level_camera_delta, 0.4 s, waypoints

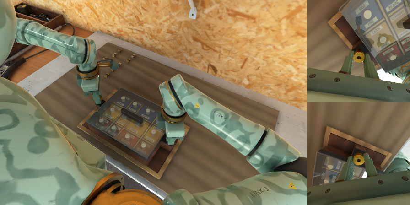R 55 546 302, -1 100 0, 7 0 -100, 26. L -209 546 467, 0 100 0, 14 0 -99, 26. Base. Camera 639, 0 78 63, 100 0 0

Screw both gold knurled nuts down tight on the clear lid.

R500500500499501501512 L500500500500502500512 B500500500
